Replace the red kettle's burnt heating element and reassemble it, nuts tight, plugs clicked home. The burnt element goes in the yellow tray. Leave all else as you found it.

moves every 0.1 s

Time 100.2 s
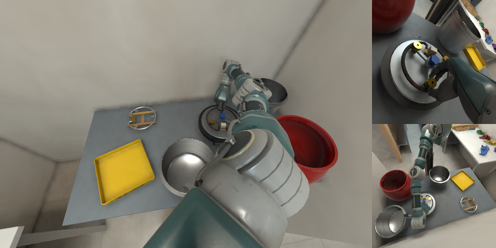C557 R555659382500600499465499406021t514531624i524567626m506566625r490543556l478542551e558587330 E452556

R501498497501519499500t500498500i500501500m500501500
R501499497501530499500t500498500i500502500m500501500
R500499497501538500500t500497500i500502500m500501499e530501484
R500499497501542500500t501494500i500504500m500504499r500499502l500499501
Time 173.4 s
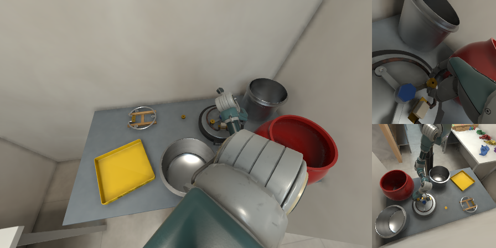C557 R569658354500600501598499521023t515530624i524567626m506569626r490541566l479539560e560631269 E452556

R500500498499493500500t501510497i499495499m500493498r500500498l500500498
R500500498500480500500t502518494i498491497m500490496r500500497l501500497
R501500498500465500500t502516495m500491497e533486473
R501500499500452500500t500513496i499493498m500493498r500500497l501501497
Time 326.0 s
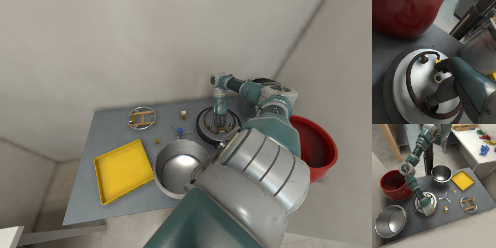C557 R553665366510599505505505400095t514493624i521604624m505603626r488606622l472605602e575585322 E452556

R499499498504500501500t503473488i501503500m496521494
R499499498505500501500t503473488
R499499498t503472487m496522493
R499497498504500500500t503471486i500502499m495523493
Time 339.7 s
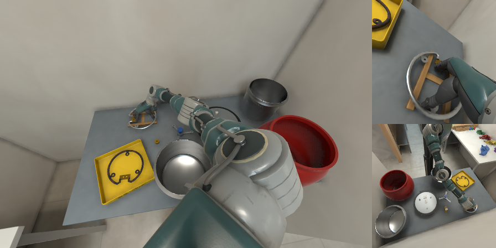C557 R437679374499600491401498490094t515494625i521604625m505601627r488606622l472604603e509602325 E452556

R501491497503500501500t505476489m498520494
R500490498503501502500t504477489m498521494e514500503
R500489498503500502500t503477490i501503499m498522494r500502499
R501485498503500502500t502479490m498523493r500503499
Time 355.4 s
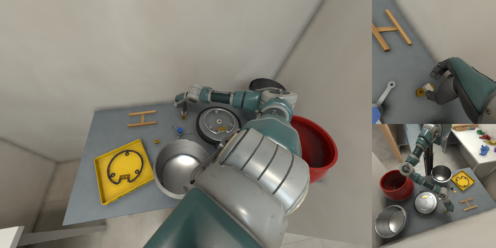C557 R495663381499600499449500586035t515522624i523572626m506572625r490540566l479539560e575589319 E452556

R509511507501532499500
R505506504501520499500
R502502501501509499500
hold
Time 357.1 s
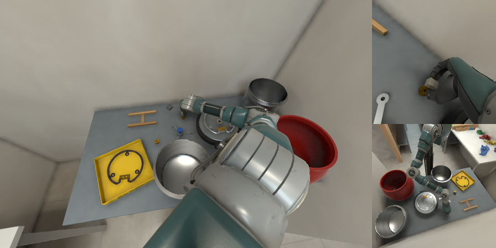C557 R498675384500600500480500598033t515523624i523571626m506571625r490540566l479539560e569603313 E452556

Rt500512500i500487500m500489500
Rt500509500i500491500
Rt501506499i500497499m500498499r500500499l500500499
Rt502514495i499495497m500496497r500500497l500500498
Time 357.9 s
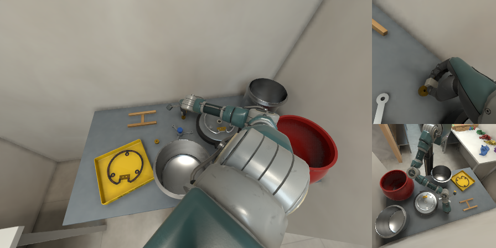C557 R498675384500600500480500598015t515533624i523562625m507563625r490540562l479539556e569603313 E452556

Rr500500497l500500498
Rt502521492i498489496r500500497l500500498
hold
R500498499r500501497l500501498
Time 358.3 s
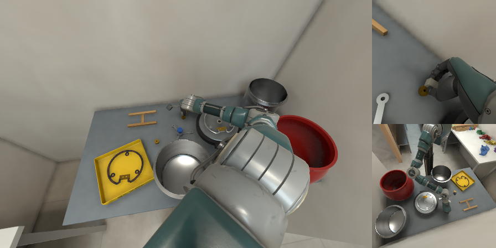C557 R498675384500600500480500598015t515532624i523562625m506562625r490540559l479540553e569603313 E452556

R500491499
R501482499
R502476498r500501499l500501499
R503473498
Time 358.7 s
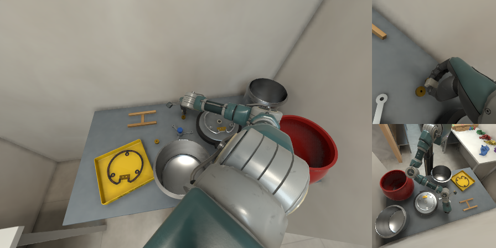C557 R498670384500600500480500598015t515533624i523562625m506562625r490541557l478541552e571600314 E452556

R508470499
R513466500500501500500r499501499
R523462500
R530461500500502500500e528446507
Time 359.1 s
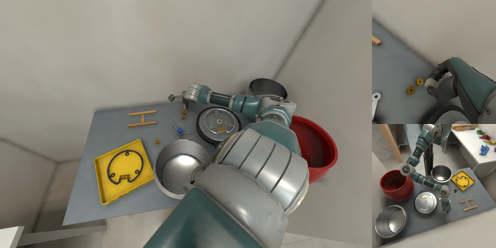C557 R504656384500600501481499598015t515533624i523562625m506562625r490542556l478542551e578590316 E452556

R531471496e524439508
R526483492e519457500
R524490489499501500500e518486487
R528493485e523510471
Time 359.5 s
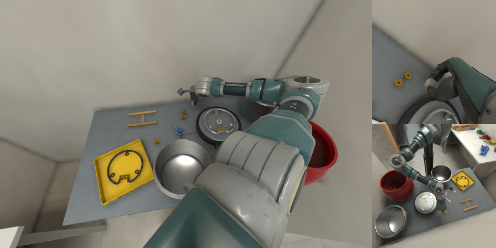C557 R515648382500600500483500599015t515533624i523562625m506562625r490542556l478542551e587573316 E452556

R538497477500502500500e529521456
R544499469500502500500
R544499464500502500500e526529437
R540497462500502499500e518536431
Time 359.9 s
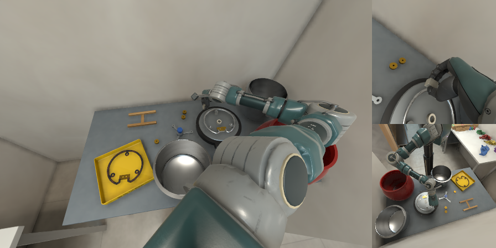C557 R531647371499600500486500599015t515533624i523562625m506562625r490542556l478542551e598582295 E452556

R537497459500502499500e509539427
R535497458500502500500e502535426
R532497458500502500500e495531428
R526502463e487529437
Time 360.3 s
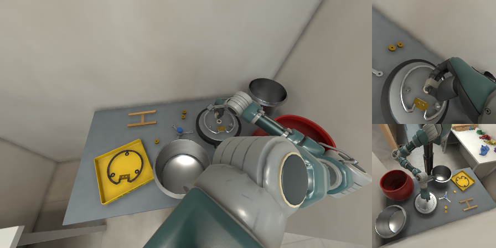C557 R546645355500600501489499599015t515533624i523562625m506562625r490542556l478542551e599597265 E452556

R518513473t501521492r500501500e486521455
R510522485499501500500
R504524494
R500519499
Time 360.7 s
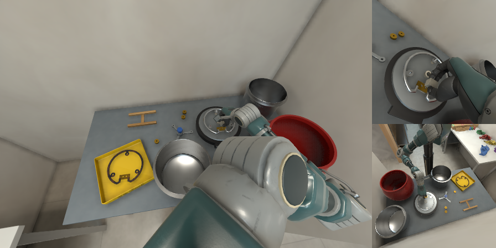C557 R552652348500600500490500599015t514533624i523562625m506562625r490543556l478542551e595603251 E452556

R498510500
hold
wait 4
R499500500
R498500500
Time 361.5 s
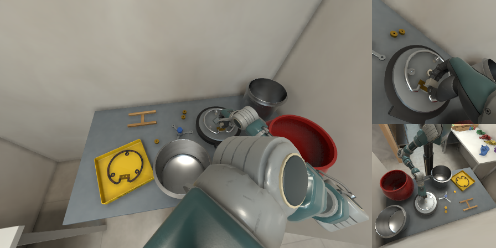C557 R551655348500600500490500599015t514533624i523562625m506562625r490543556l478542551e594604251 E452556

hold
hold
hold
R501504501
R502508501
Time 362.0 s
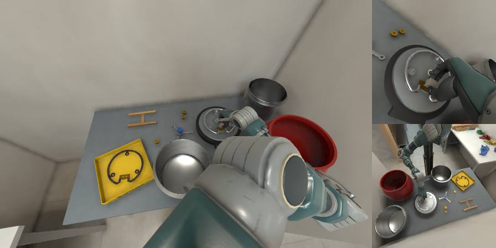C557 R552656348500600500490500599015t514533624i523562625m506562625r490543556l478542551e594605251 E452556

R501508501
R500506500
R499506500
R499506500
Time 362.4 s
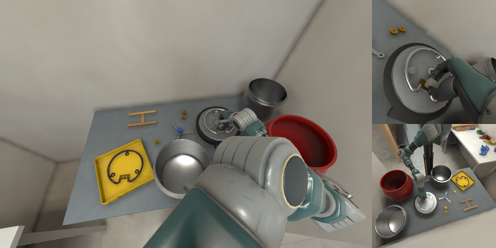C557 R552658348500600500490500599015t514532624i523562625m506562625r490543556l478542551e594605251 E452556

hold
R499504500
R499503500500499500500
hold
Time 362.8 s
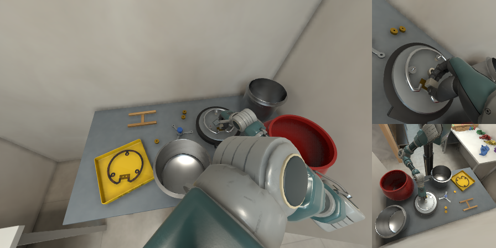C557 R552659348500600500489500599015t514532624i523562625m506562625r490543556l478542551e594606251 E452556

hold
R499505500t502526490i499487496m500487494
R499508500t505539480i497479492m499480490
R499510500t506544474i497476489m499478487
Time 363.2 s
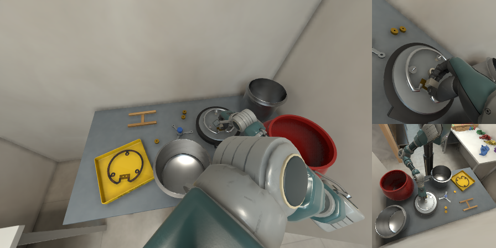C557 R552659349499600501489499599014t514533624i521561625m502561624r490543556l478542551e594606252 E452556

R500512500t506545474
R501514500t508544474i500476489
R502516500m501479489
Rt508545473
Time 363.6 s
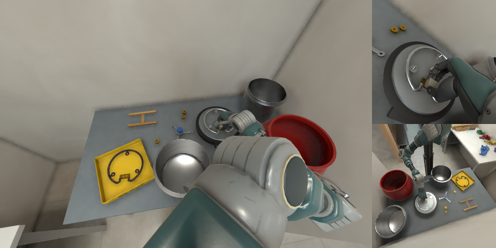C557 R552661350499600501489499599013t516531624i529558624m504559623r490543556l478542551e593607252 E452556

Ri492479491
hold
hold
R501508500t507544476i497479491m504483491
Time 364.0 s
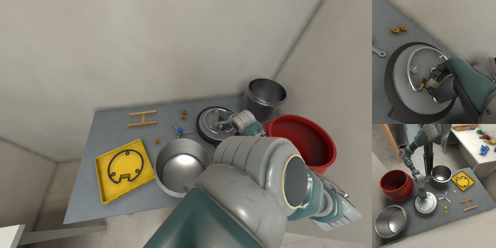C557 R552661350499600501489499599013t514531623i523559625m502559623r490543556l478542551e593607253 E452556

R501505500t506538482i498483493m504486493r500501499l500501499
R500502500t504531487i496487495m502489495
R497499499t500524492i493492497m498493497r500501498
R498499499t500515496i498495498m500496499r500500499
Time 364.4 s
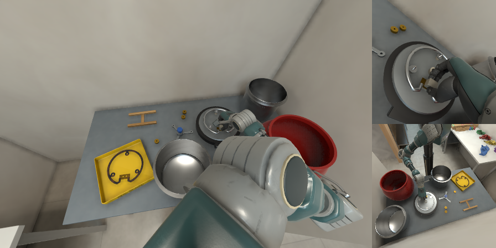C557 R552660349500600500489500599015t516531624i524560625m506560624r490544555l478543550e593606252 E452556

Rt500512497i499496499m500497499
R499498500t500510497i499497499m500498499r500500501
R499496500t500509498i499498499m500498499
Rt500507498r500500501l501499501
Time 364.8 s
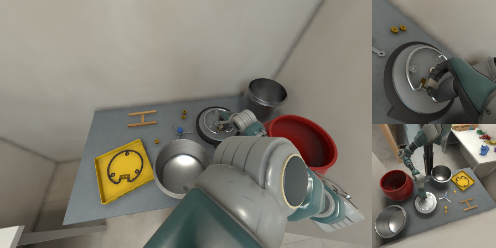C557 R552660348500600500489500599017t516530624i524562625m507562625r490544555l478543550e593606251 E452556

Rt499507499m500498499r500499501
Rt499506499r500499502l501499502
Ri500498500
Rt499505499i500499500m500499500
Rt500502500r500500499l500500499
Rt500499500i500500499m500501500
Ri500501500m500501500
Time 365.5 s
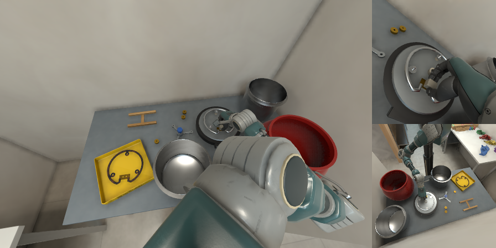C557 R552660348500600500489500599018t515528625i524562625m507562625r490542557l478541551e593606251 E452556

Rt500498500i500503500m500502500
R499500499t500498499i500503500m500503500
Rt500495499i500506500m500506500r500500501l500500501
Rt500495499i500507500m500507500r500500503
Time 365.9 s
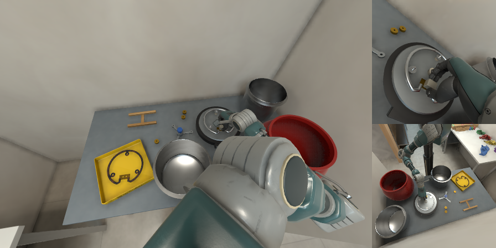C557 R552659348500600500489500599025t515526624i524565625m507566625r490542557l478541551e593606251 E452556

Rt500496500r500499504l501498505
Rr500497504l501499503
R499499500r500498504l501499506
R499491500m500501500r500498503
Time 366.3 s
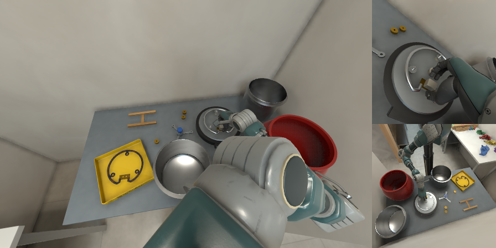C557 R552659348500600500489500599034t515522624i524571625m507571625r490540561l479540555e593606251 E452556

R498481500t500498500i500503500m500503500r500500502
R497472500t500493500i500508500m500509500r500500502
R493469503500499500500l500500501
R480480512500494500500r500500502
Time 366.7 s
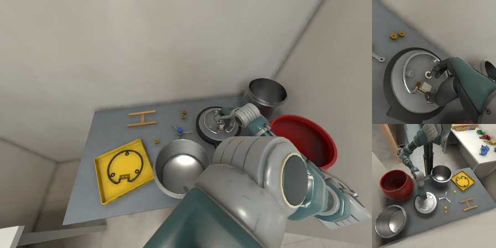C557 R551651348500600500489500599044t515518624i524576625m507577625r490540564l479540559e596603253 E452556

R464495521500488500500r500501501
R454504525500481499500e500497551
R449505523500475499500
R448503517500468500500
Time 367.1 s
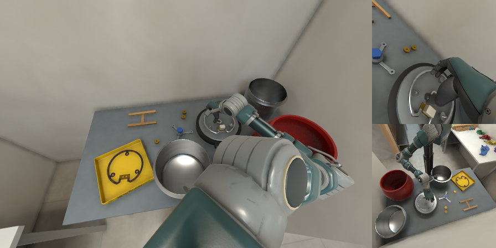C557 R535649357501600500465500594050t515515624i524579625m507580625r490540566l479540560e596601271 E452556

R449500511500461501500
R453499503500457501500
R458499498501456500500
R461499494501455500500
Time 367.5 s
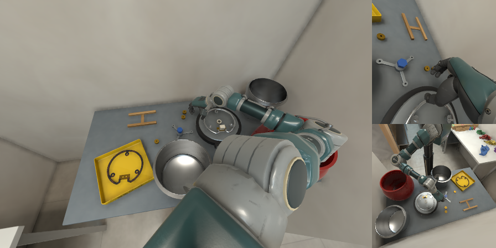C557 R516650360501600500420501559050t515515624i524579625m507580625r490540566l479540560e596589293 E452556

R464499491500455501500
R467501488499455501500e479485541
R471504486500455501500e474497535
R474510485500456501500e471510528
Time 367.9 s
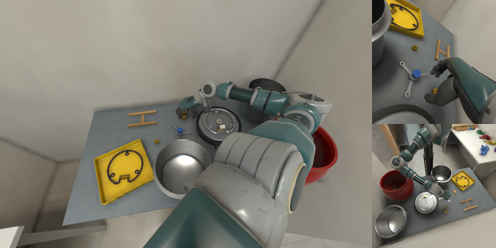C557 R502651356501600500400501500050t515515624i524579625m507580625r490540566l479540560e588582310 E452556

R477516484500458501500e468523520
R480522485499464501500
R484525487500470500500
R489525491500481500500
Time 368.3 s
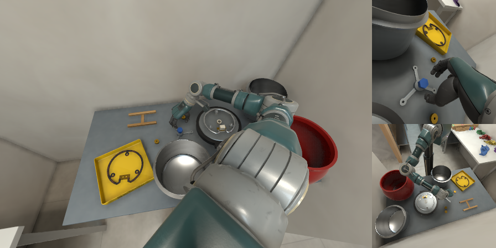C557 R494659350500600500413500450050t515515624i524579625m507580625r490540566l479540560e575592317 E452556

R495522494500490500500
R499514497
R500505498
R500500499
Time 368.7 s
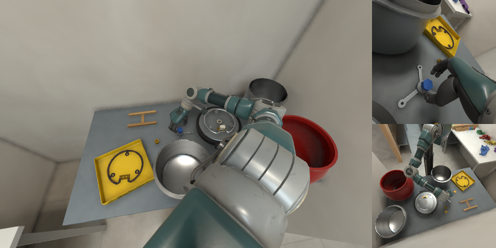C557 R493666349500600500418500443050t515515624i524579625m507580625r490540566l479540560e571597317 E452556

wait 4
R501499498
hold
hold
hold
R500505499t500502500
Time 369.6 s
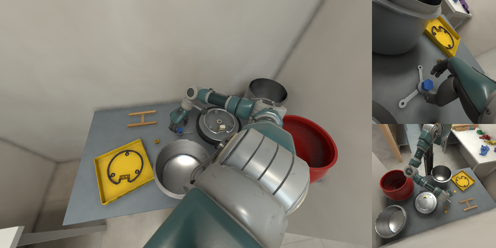C557 R493666349500600500418500443050t515515624i524579625m507580625r490540566l479540560e572597316 E452556

R499512500500499500500t500501500m500499500
R499516499
R500516499
R500516499
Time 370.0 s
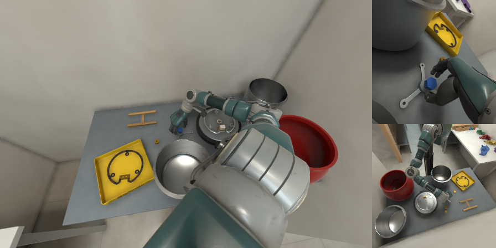C557 R493671349500600500418500442048t515516624i524579625m507579625r490540566l479540560e569600316 E452556

R500516499
R500516499
R500514498
R500509498
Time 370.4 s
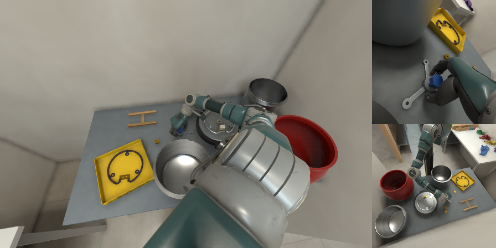C557 R493678349500600500418500442048t515516624i524579625m507579625r490540566l479540560e567604315 E452556

hold
hold
Rt500503500i500497500m500498500
Rt500505500i500495500m500495500
Ri499500500
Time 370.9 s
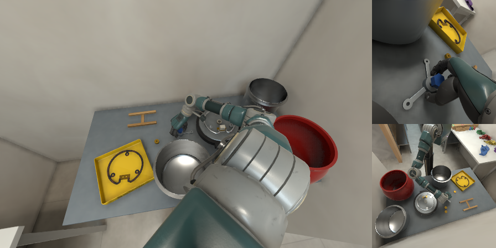C557 R493679349500600500418500442046t515517624i524578625m507578625r490540566l479540560e567604314 E452556

Rt500504500i500502500m500496500
Rt500504500m500496500
Rt500499500m500496500
R500499499m500496500
